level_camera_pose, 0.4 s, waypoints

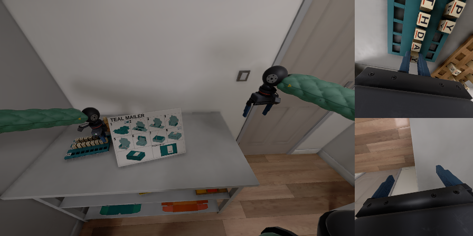R 431 396 524, 0 100 0, -99 0 -15, 110. L -498 623 537, 0 100 0, -24 0 97, 19. Base. Camera 1477, 0 63 78, 100 0 0
R608599381500600500401500485110 L376656384500600500476500597019 B500500500

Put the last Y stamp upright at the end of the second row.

L376658384500600500476500597009
